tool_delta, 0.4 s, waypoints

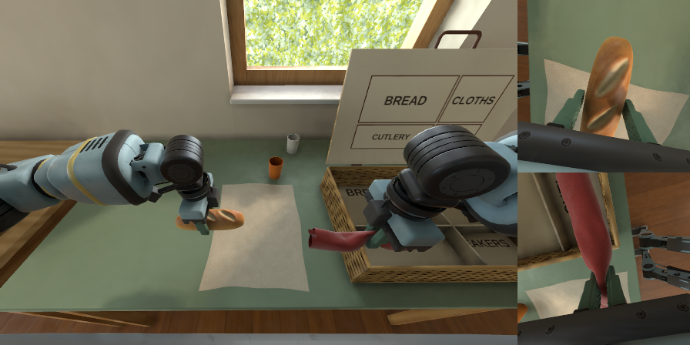R 233 348 157, 0 100 -1, 0 -1 -100, 10. L -138 414 240, -1 100 0, 0 0 100, 57. Base. Head 0 45. Camera 530, 0 70 71, 100 0 0

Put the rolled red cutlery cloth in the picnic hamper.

R655459518490499499498 L398529538500500499499 B500500500 E500501
